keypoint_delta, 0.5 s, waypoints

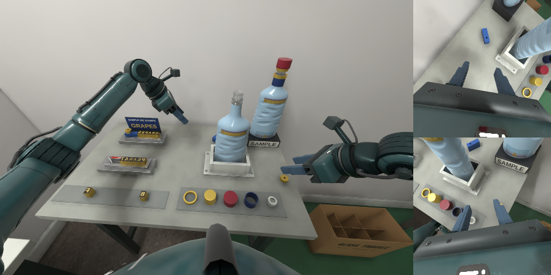R 245 341 274, -37 77 53, 82 0 57, 50. L -94 313 490, 50 85 19, 36 0 -93, 57. Base. Camera 1239, 0 65 76, 100 0 0

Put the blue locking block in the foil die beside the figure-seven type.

R500500500499500500499499500 L499500500501500500501500500 B503492498
